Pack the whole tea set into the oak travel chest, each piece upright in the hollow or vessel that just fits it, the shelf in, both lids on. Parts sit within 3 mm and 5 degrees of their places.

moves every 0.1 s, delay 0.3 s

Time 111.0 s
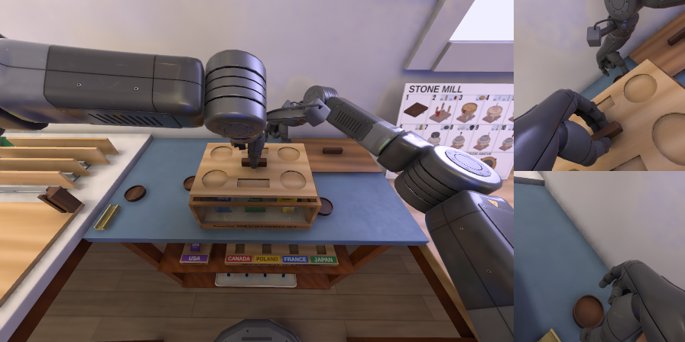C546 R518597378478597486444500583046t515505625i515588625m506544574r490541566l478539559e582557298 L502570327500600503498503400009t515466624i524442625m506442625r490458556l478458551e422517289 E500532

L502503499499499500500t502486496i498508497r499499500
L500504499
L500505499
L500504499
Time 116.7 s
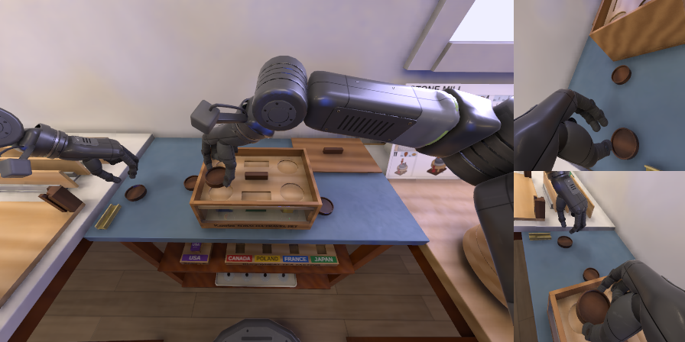C546 R481573317482597484431499572033t515513624i515577625m506545563r490542556l478541551e585536296 L412590331496600507421501438019t515470624i524436625m507436625r490460566l478461560e369549242 E500532

L501500499
hold
hold
hold
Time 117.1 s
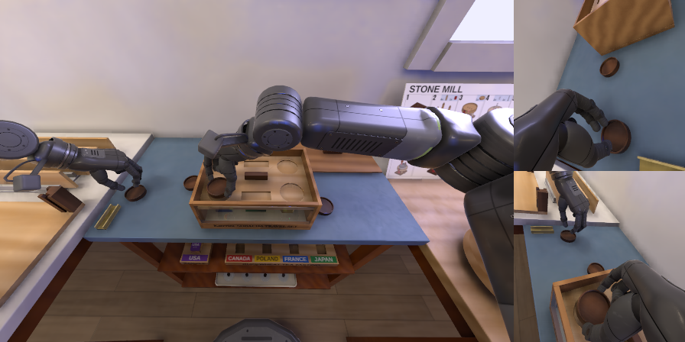C546 R481579316481597484430498571033t515513624i515577625m506545563r490542556l478541551e586540296 L411597331495600507418500443019t515470624i524436625m507436625r490460566l478461560e368550242 E500532

hold
L502498499
R502499500 L503498499
hold
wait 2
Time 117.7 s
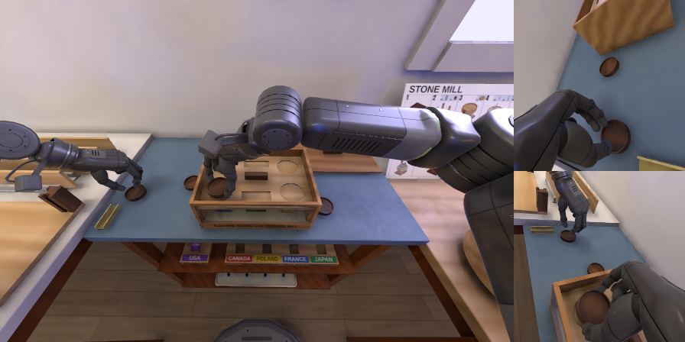C546 R481579316481597484430498571033t515513624i515577625m506545563r490542556l478541551e586540296 L411597331495600507418500443019t515470624i524436625m507436625r490460566l478461560e368550243 E500532

hold
Lt500504501i500494502m499503498
Lt499517503i498480503m498515486
Rt499515498i502484497r499501499 Lt500529502i495468501m499518469
Lt500532498i495469497m501515459
Lt500526496i494478495m501505467
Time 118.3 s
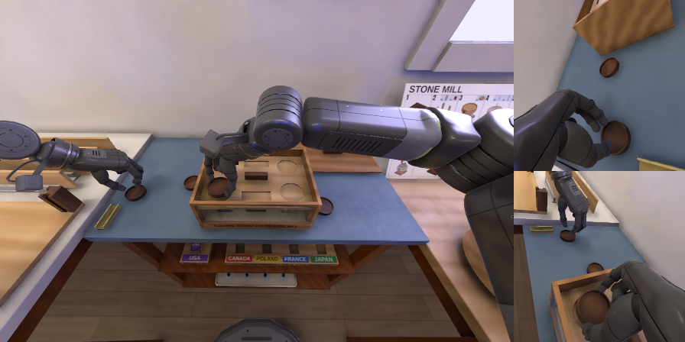C546 R481579317481597484430498571033t515513624i515577625m506545563r490542556l478541551e586540296 L411597331495600507418500443022t515473625i524432627m506439624r490460566l478461560e368550243 E500532

Li496490497
Rt502515499 Lt500507498m500499493
hold
hold
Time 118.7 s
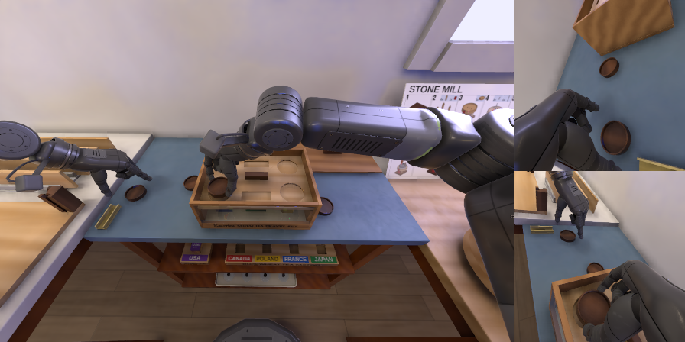C546 R481579317481597484430498571033t513512624i515577625m506545563r490543556l478541551e586540296 L411597331495600507418500443066t515508624i517399625m506457579r490460566l478461560e368550243 E500532

Rt502517498i502486498
hold
hold
hold
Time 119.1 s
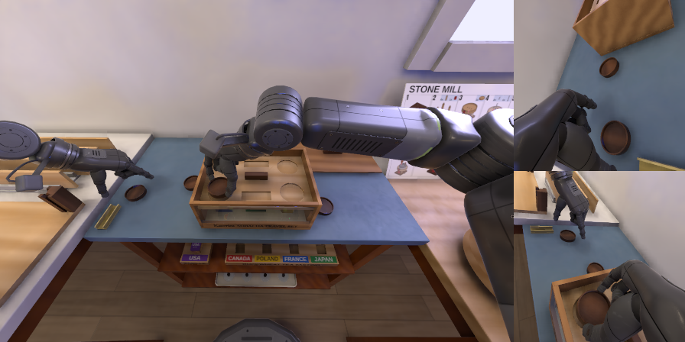C546 R481579317481597484430498571034t514512624i515576625m506545563r490543556l478541551e586540296 L411597331495600507418500443072t515512623i516394624m506456575r490460566l478461560e368550243 E500532

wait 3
Lt500494502i499507502
R500500499 L501499499t500487502i499512502
R500501499 L501501499t500484501i499516501
R500503499 Li500510500
R501504499t503516498 Lt501500500i500501500
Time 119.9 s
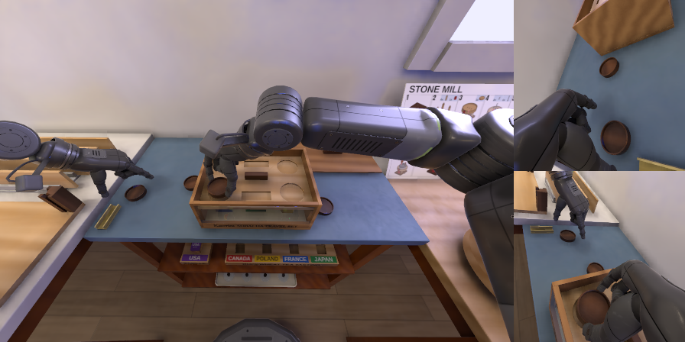C546 R481579317481597484430498571033t514512624i516577625m506545563r490543556l478541551e586540296 L411597331495600507418500443070t515511623i515396624m506456575r490460566l478461560e368550243 E500532

R501505498 Lt500499500i501500500
R501505499 Lt500498500i500501500
R501503499
hold
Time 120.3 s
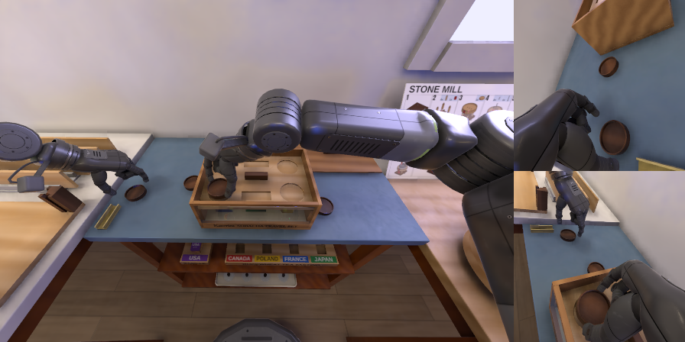C546 R481581316481597484430498571033t515512624i516577625m506545563r490543556l478541551e586541296 L411598331495600507418500443050t515498625i515409626m506456575r490460566l478461560e368550243 E500532

hold
R501500499t500513499i500487498 L501507500
R502500499t500506500i500495500 L501515500t500498500i500502500
Rt500499500i501500500 L501518499t500493500i500507500
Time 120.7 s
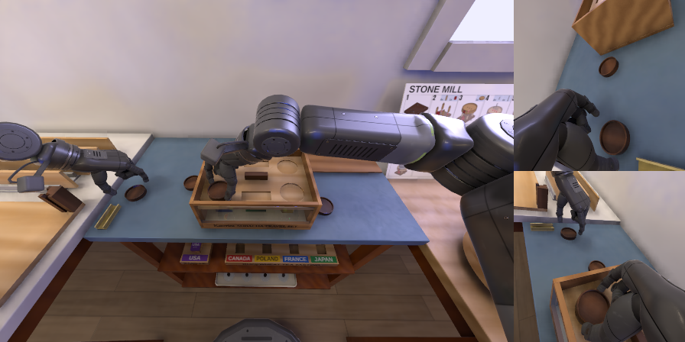C546 R481582316481597484430498571033t516512624i516577625m506545563r490543556l478541551e586542296 L411598331495600507418500443046t515495625i515411626m506456575r490460566l478461560e368550243 E500532

Rt500499500i501501500 L501513499t500489500i500511500
Rt500498500i501501500 L501506499t500490500i500511500
Rt500498500i500502500 Lt500498500i500502500
Rt500495500i500505500m500500501r500500501 Lt500494499i501506499m500500497r500500498l501499498
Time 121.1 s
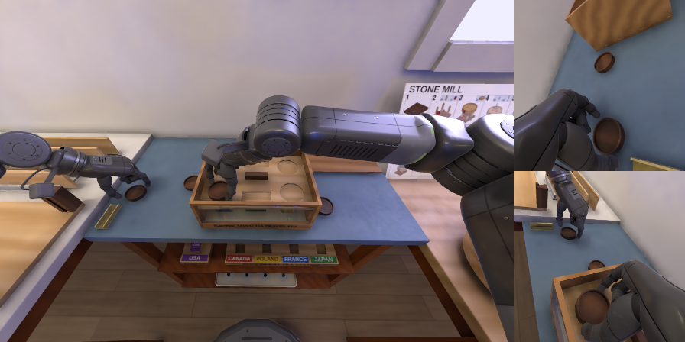C546 R481583316481597484430498571036t516511624i516579626m506545563r490543556l478541551e586542296 L411604331495600507418500443037t515489625i515418626m506456575r490460566l478461560e368552243 E500532

Rt499496500i499505500m500499505r500499502l501498503 Lt501488498i502512498r500500497
Rt499496500m500500506r500498506l501498505 Lt501487498i501513498m500500497l501499497
Rm500500506r500499504l501498505 Lt501484498i501515498m500500497r500500497
Rt499498500m500500506l500500502 Lm500500497r500500497l501500498
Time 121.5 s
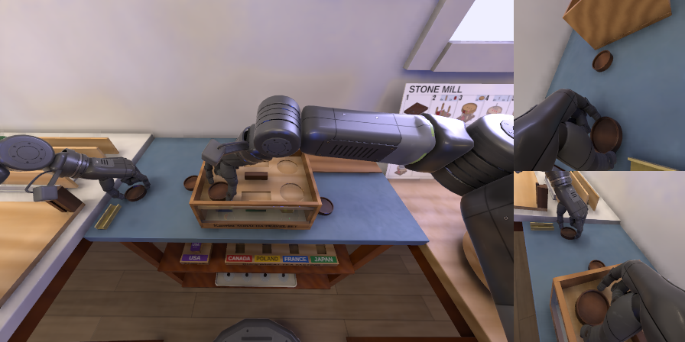C546 R481583316481597484430498571040t516508625i516582626m506545563r490543556l478541551e586542296 L411605331495600507418500443033t515487624i515420625m506456573r490460565l479461558e368552243 E500532

R501493499t499499500m500499505r500498503l500500502 L501493499m500500497r500500497l500500498
R501483499r500498504 L502482500m500500497r500500497l500500498
R503469502500501500500t500502500e499483497 L511472501501499500500e501491504
R508458506499503501500t500503500l501500502e502479495 L526466502500498500500m500500497r500499497l500499498
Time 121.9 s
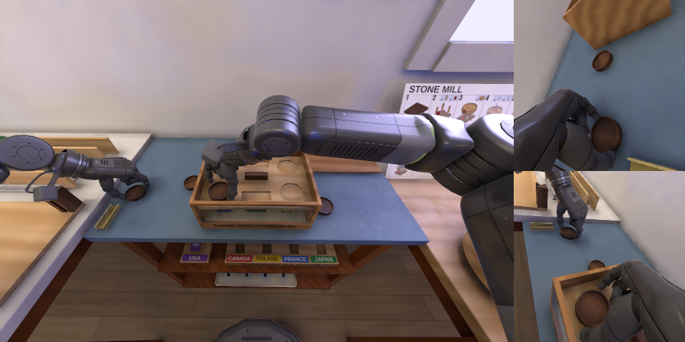C546 R481582316481597484430498571044t515505625i515585626m506544573r490541562l478539556e586542296 L411604331495600507418500443032t515486624i515421625m506456569r490460561l479460555e368552243 E500532

R518461516498506502500t500503500r500501501e510485493 L540465503500497500500
R531477528497509503500r500501501e519498492 L548468504500497500500m500500497l500499498
R540491537497511504500t500504500i500495500l500500501e525507491 L552471504500497500500
R542499540497512504500t500509500i500490500e525511491 L552473505500497500500m500499498r500499499l500499499
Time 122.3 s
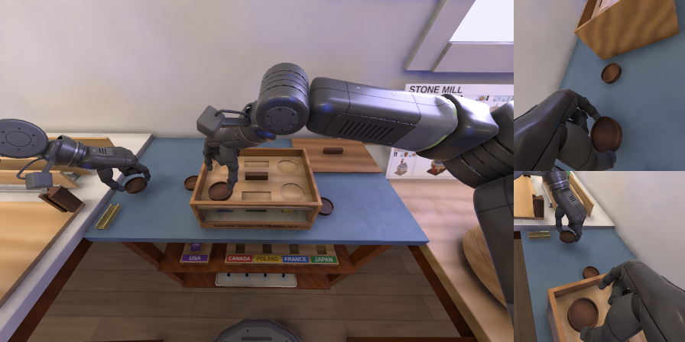C546 R483570318480597483432498573042t515507625i515585626m506543574r490539565l479539558e587537295 L417594332495600507419500442032t515486624i515421625m506456566r490460558l478459553e369549244 E500532

R542500541497511504500t500511500i500489500e521511492 L552474504500496500500
R541501540497511503500t500510500i500495500 L551474504500496500500
R542501540497511503500t500499500i500498500 L551474504500497500500r500498499
R542501540497512503500t500502499i500493499r500500499l501500499 L552474505500497499500
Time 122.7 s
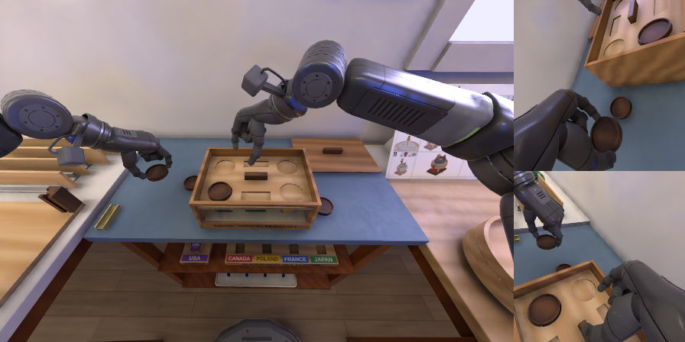C546 R499567335472594483445499584029t515516625i515576626m506543574r490540566l478539559e597539291 L440582334495600507422500438033t515486624i515421625m506455563r490459557l478458551e374541257 E500532

R542502540497512504500t500501500i500497500r500500501l501500500 L552475505500497499500e529475530
R541504539497511504500t500502500i500498500r500500501 L552476504500496500500
R538513535498511504500t500507499i500493499m500500499r500500499l500500499 L552482504501496500500
R530528528498511503500t500501500i500499500m500500501r500500499l500500501e506514498 L551494504501497500500
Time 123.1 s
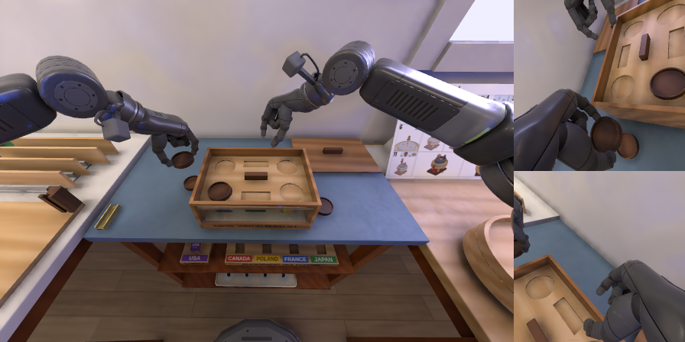C546 R513568349466592483457501590023t515519624i515571625m506543574r490540566l479539559e601542289 L457574336495600506424500435033t515486624i515421625m506455563r490457556l478458551e381536266 E500532

R520538518498511503500t500501500i500502500r500501500e507516497 L541509503500498500500
R511539509498509502500r500500501l500500501 L523523502500498499500
R503532502498507502500 L507527500
R499523499499505501500 L500522499
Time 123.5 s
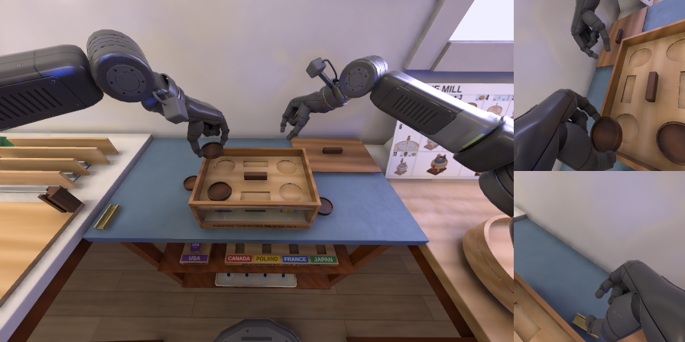C546 R526575362458590485471503596018t515523624i515568625m506543574r490540565l479539559e604546287 L477569338494600506427500431033t515486624i515421625m506455563r490457556l478458551e393527277 E500532

R499512498500503501500 L499513498
R500505498
hold
hold
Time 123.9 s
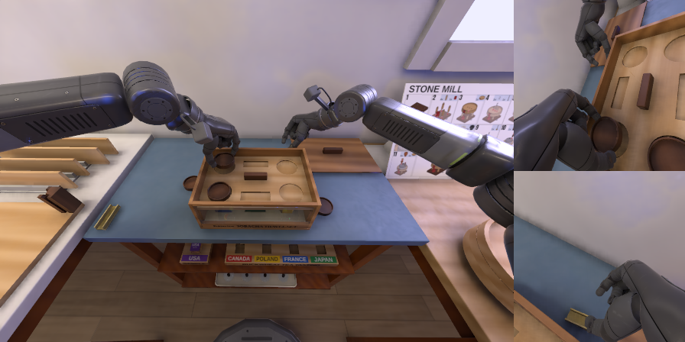C546 R528587364455588487480504598020t515522624i515571625m506543575r490540566l479539560e606552286 L481578338495600506428500430033t515486624i515421625m506455563r490457556l478458551e397529280 E500532

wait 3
R499498499 L498499499
L498499499500500501500
R499498499
hold
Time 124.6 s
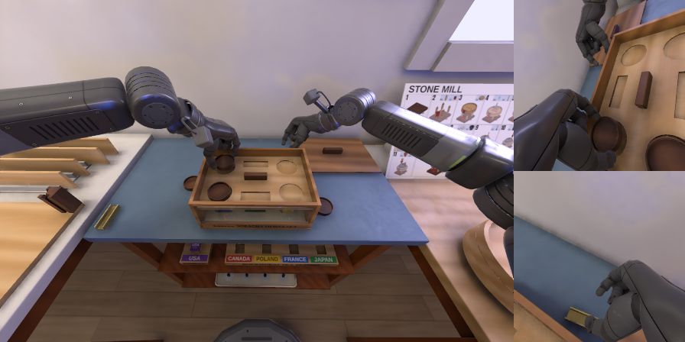C546 R528588364455588487480504598020t515522624i515571625m506543575r490540566l479539560e606553286 L481579338495600506428501430033t515486624i515421625m506455563r490457556l478458551e397530281 E500532

hold
L500500500
L500501500
L500502500
L500503499
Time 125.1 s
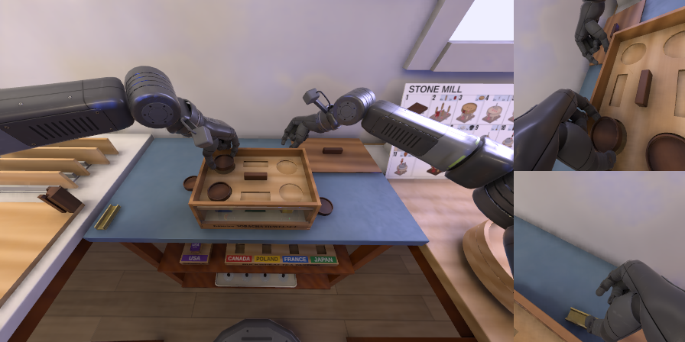C546 R528588364455588487480504598020t515522624i515571625m506543575r490540566l479539560e606553286 L481579338494600506428500430033t515486624i515421625m506455563r490457556l478458551e397530281 E500532

L500503499
L500503499
L500503499
L500503499
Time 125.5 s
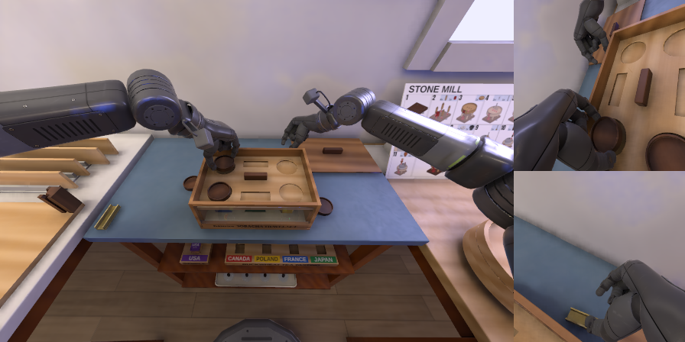C546 R528588364455588487480504598020t515522624i515571625m506543575r490540566l479539560e606553286 L481581338494600506428500430033t515486624i515421625m506455563r490457556l478458551e397530281 E500532

L500502499
L500501499
hold
hold
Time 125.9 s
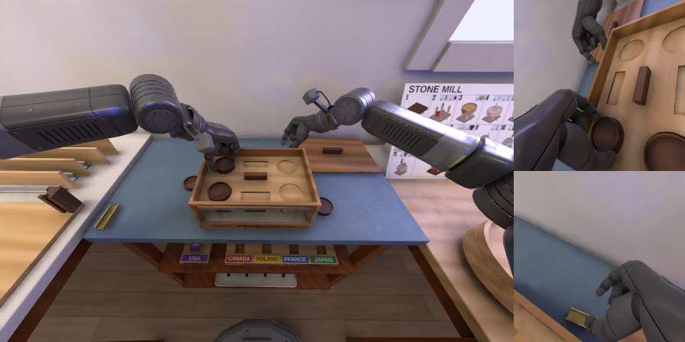C546 R528588364455588487480504598020t515522624i515571625m506543575r490540566l479539560e606553286 L481582338494600506428500430033t515486624i515421625m506455563r490457556l478458551e397531281 E500532

hold
R500507497 Lt501492499i501507499
R499516496 L499500499t500501500i500501500
R499523495 Li500499500e501498500
R499524495 Lt500501500i500499500
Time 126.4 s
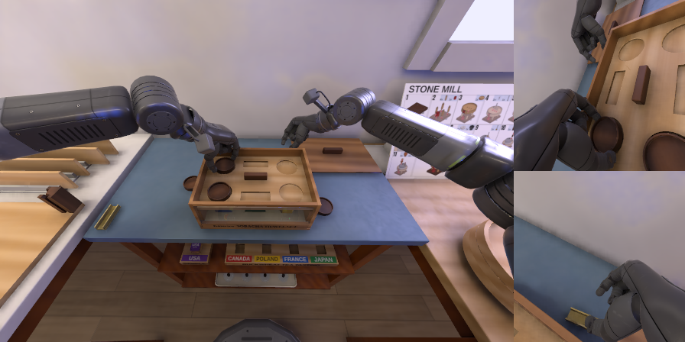C546 R528589364455588487480504598020t515522624i515571625m506543575r490540566l479539560e606553286 L481583338494600506428500430033t515486624i515421625m506455563r490457556l478458551e397531281 E500532

R500524496500501500500 Lt500501500i500498500
R500524497t500503500i500497500 Lt500502500i500497500
R500519499t500509500i500492500 Lt500504500i500496500
R500514499t500504500i500495500e499504501 Li500496500
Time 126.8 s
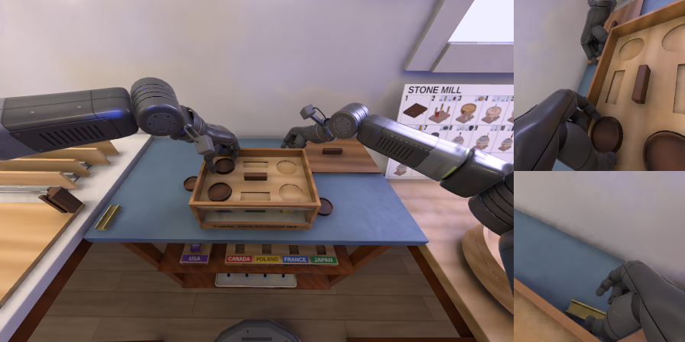C546 R528598363455588487480504598020t515522624i515571625m506543575r490540566l479539560e607557286 L480583339494600506428500430036t515488624i515419625m506455563r490457556l478458551e397531281 E500532

R500507499t500506499i500495499m500500498r500500498l500500499 Lt500502500i500496500
Rt501510498i501491498m500500497r500500497l501500497
Ri501491498m500500497r500500497
Ri501491498m500500497r500500497l501501497 Li500501500m500501502r500501501l500501501
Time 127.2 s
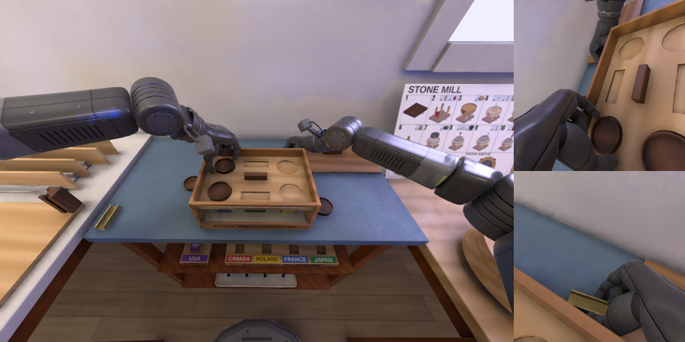C546 R528605362455588487481504598012t515528624i515566626m506543575r490540566l479539560e607560285 L480583338494600506428500430041t515491624i515415625m506455563r490457556l478458551e397531281 E500532

Rt500509497i501490497m500500497r500500497 Lm500501505r500501502l500500503
Rm500500497r500500497l500500498 Li500502500m500500506r500502506l500501504
Rm500500497r500500497l500500498 Lm500500506r500501504l501503504
R500493499t501510498m500500497l500500498 L500493498m500501505l501502503
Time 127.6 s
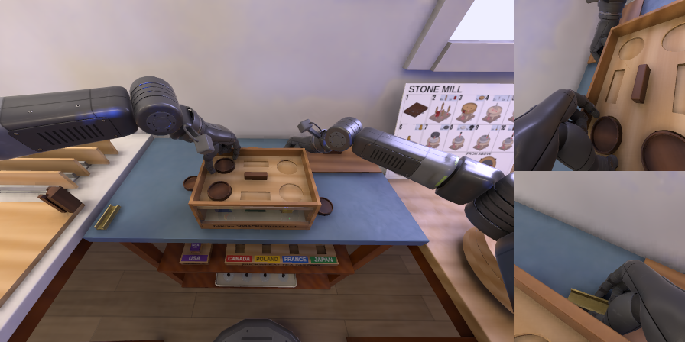C546 R528605362454588488481504598009t515530624i515564625m507544571r490540562l479540556e607560285 L480583338494600506428500430042t515492624i515414625m506456564r490457556l478459552e397531281 E500532

R500482499m500500497r500501497l500501498 L500482498r500500502l501501503
R500467499 L497470497501501500500m500500502
R500455499m500500497l500501498 L490461495501504499500m500500502r500500502
R499447499 L477467491500507499500t500495500i500506500m500500502r500501504l500500502e482497482
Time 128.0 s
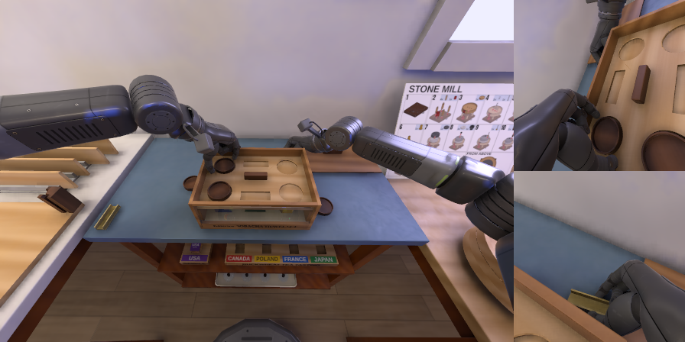C546 R528604362455588487481504598009t515529624i515564625m507544567r490540559l479540554e607560285 L480582338494600506428500430041t515492624i515415625m506456571r490459561l478461557e397531281 E500532

R499443499m500501498r500501499l500501498e495474503 L460484486500511499500t500489500i500512500e470509474
R496447491498501500500e497474501 L450503482500513499500t500488500i500512500e463521468
R490452478497504500500e500473497 L445511481501514498500t500490500i500505500e462527464
R484465464496505499500r499501499 L446513480500514498500t500498500i500504500e466527463
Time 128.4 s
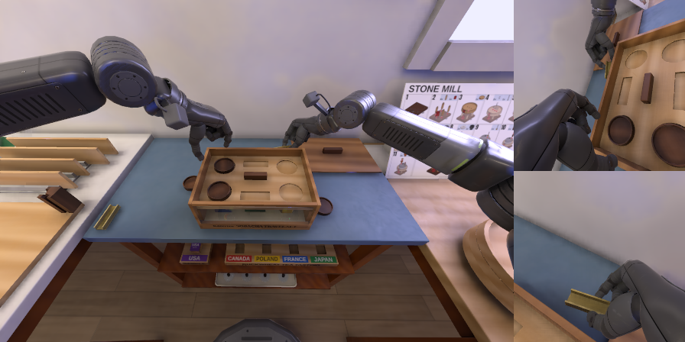C546 R528586362454588488481504598009t515529624i515564625m507544564r490541557l478541552e607553285 L474569336495600507424501435037t515489624i515419625m506457574r490460565l479461559e393528277 E500532

R481477455497506499500 L447512481501514498500t500498500e471524462
R480490450497506500500 L449513481500514499500
R479496448496506500500 L448513481500515499500t501493499i501507499m500500498r500500498l500500498
R478498447496506500500 L447512481501515499500t500499500i500501500m500500501r499500500l501500500
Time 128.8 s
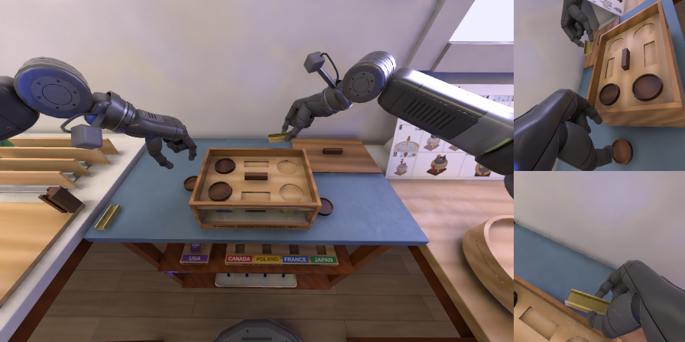C546 R524570353454588487486508599010t515529624i515564625m507545563r490542556l478542551e608543284 L454573329499600509413504451022t515479624i515428625m506457574r490460566l478461560e379537263 E500532

R478499448496505500500e499488498 L447512481501514499500t500496499i500505499m500499500r500500499l501500499
R479501448496505500500e494485500 L448513481501514499500t500502501i500497501m500500501r500500501l500500501
R480506450496506500500 L449512481500514499500
R483514459497505500500 L449514482500514499500m500500501
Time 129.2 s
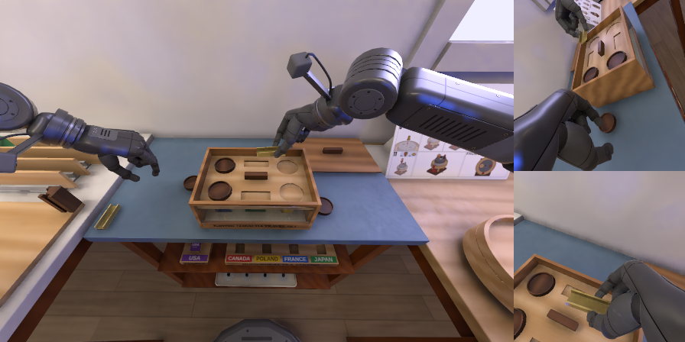C546 R515568332453588487495512599010t515529624i515564625m507545563r490542556l478542551e610538282 L432579322504599510405506469017t515476624i515431625m506457573r490460565l479461559e370546248 E500532

R490523474498503500500 L450517483501514499500t500501500
R496525489498501500500 L459522485501513499500
R500521496 L471526489500511499500
R501512499499500500500 L484525493500509500500
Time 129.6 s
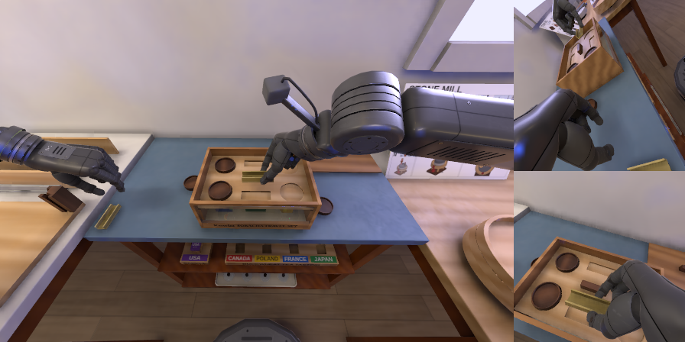C546 R507573314453587487502516599010t515529624i515564625m507545563r490542556l478542551e608535283 L410585314508599509401509490019t515477625i516429626m506457574r490460566l478461560e367551237 E500532

R501505499 L492521497500506500500
L498512498500504500500
hold
L501500499
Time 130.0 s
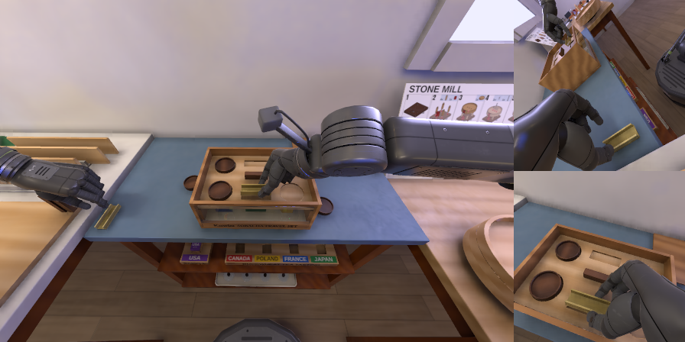C546 R506579313453587486503518598010t515529624i515564625m507545563r490542556l478542551e607538284 L401595311511599509401511502020t515478625i516429626m506457574r490460566l478461560e366553235 E500532

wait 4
R502499500 L502498500
L503498500
hold
hold
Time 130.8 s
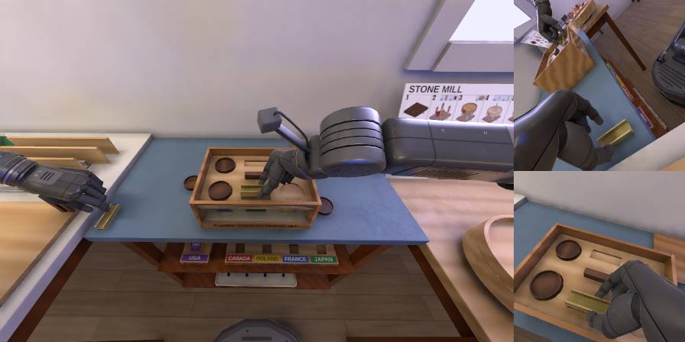C546 R506580313453587486503518598010t515529624i515564625m507545563r490542556l478542551e607538284 L401597311511599508401511504020t515478625i516429626m506457574r490460566l478461560e366553236 E500532

hold
hold
R501500498501501500500
R500502498
R500503498500501500500
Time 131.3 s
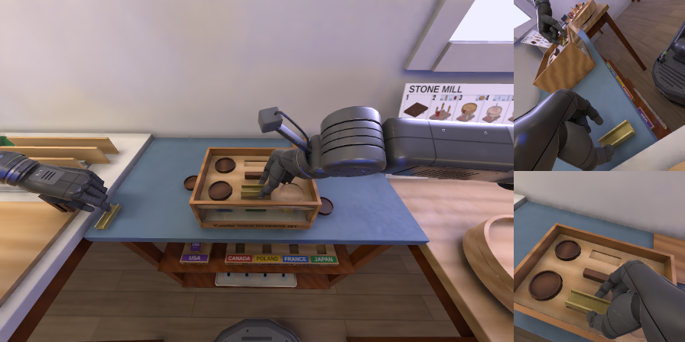C546 R507580314453587486503518598010t515529624i515564625m507545563r490542556l478542551e607538284 L401597311511599508401511504020t515478625i516429626m506457574r490460566l478461560e367553236 E500532

R501504499
R501504499
R501504499
R501502499
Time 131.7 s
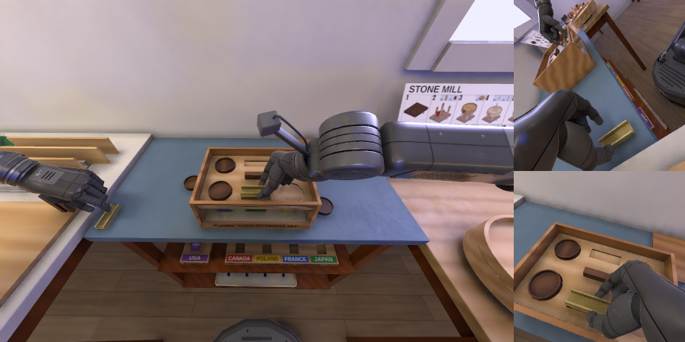C546 R506581313453587487504517598010t515529624i515564625m507545563r490542556l478542551e607539284 L401597311511599508401511504020t515478625i516429626m506457574r490460566l478461560e367553236 E500532

hold
hold
R501500500t500505499i501496499 L503508499
Rt500501500i500500501 L505516499t500496500i500504500
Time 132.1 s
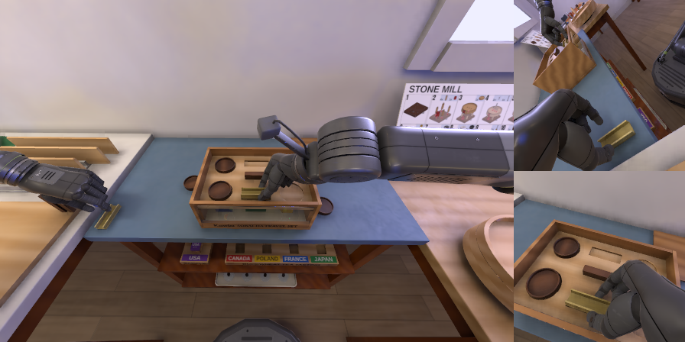C546 R506582313453587487504517598010t515529624i515564625m507545563r490542556l478542551e607539284 L401597311511599508401511504020t515478625i516429626m506457574r490460566l478461560e367553236 E500532

Rt500499500i500501500 L505519499t500491500i500510500
R500499500t500499500i499502500 L503515500t500497499i500504499
R500497500t500499500i499503500 L501508500t500492498i500508498m500500498r500500498l501500499
R501494500i500504500 Lt501488497i501511497m500500497r500500497l501500497
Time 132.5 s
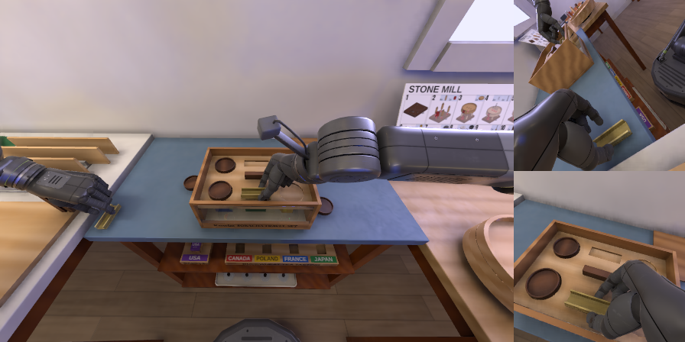C546 R506582314453587487504517598012t515527625i515563625m507545563r490542556l478542551e607539284 L402602311511599508401511504014t515474625i516433626m506457574r490460566l478461560e367554236 E500532

Lm500500497r500500497
R501496499t500499500m500499504r500500503l500499503 Lm500500497r500500497l501500497
Rm500498507r500499504 L501499499t501490498m500500497r500500497
Rm500498507r500498507l501498506 Lm500500497r500500497l500500498
